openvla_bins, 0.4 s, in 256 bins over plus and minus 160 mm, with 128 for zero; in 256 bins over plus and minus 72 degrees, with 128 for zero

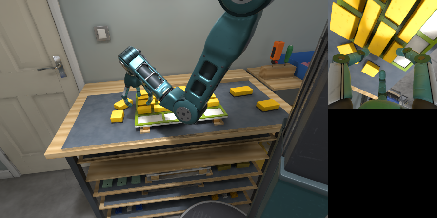R -113 -41 825, 5 77 64, 12 63 -77, 73, tips 0 -44 153, 39 23 153, -39 22 153. Base. Camera 1404, -5 -83 -55

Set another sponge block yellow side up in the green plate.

58 144 131 119 134 131 123 128 128 128 128 128 128 128 128 128 128 128 128
